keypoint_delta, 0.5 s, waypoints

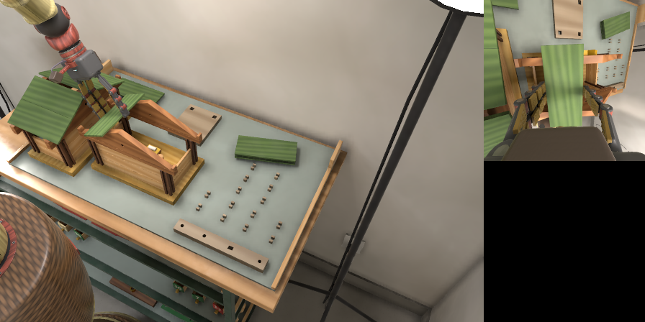R -359 815 851, 37 91 -20, 81 -42 -41, 79. Base. Camera 1025, 0 77 63, 100 0 0

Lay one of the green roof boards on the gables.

R501503500508496496493504503 B500500500
